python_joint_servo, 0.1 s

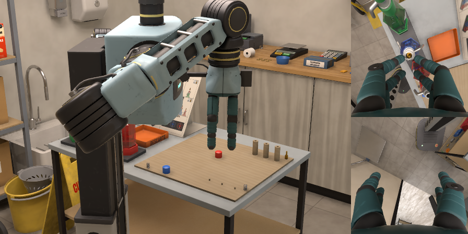R joints 108 104 -70 142 -62 115 134, 240 -339 487, 0 0 -100, 0 100 0, 112, tips 19 -66 131, 19 66 131, -19 66 131, -19 -66 131. L joints -57 21 113 64 42 -95 108, -278 661 273, -11 11 -99, 80 59 -3, 17, tips 18 16 131, 19 -17 131, -19 -16 131, -19 17 131. Torso joints 860. Base. Camera 257 -1265 839, -11 94 -33, 99 11 -1
right.servo_j([1.877, 1.813, -1.226, 2.481, -1.079, 2.009, 2.338])
right.gripper.move(0.112)
right.move_thumb(0.019, -0.066, 0.131)
right.move_index(0.019, 0.066, 0.131)
right.move_middle(-0.019, 0.066, 0.131)
right.move_ring(-0.019, -0.066, 0.131)
left.servo_j([-0.995, 0.359, 1.967, 1.112, 0.726, -1.658, 1.889])
left.gripper.move(0.017)
left.move_thumb(0.018, 0.016, 0.131)
left.move_index(0.019, -0.017, 0.131)
left.move_middle(-0.019, -0.016, 0.131)
left.move_ring(-0.019, 0.017, 0.131)
torso.move(0.860)
base.move(0.000, 0.000, 0.000)

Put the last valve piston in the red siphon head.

left.servo_j([-0.967, 0.317, 1.954, 1.283, 0.740, -1.723, 1.908])
left.move_thumb(0.018, 0.017, 0.131)
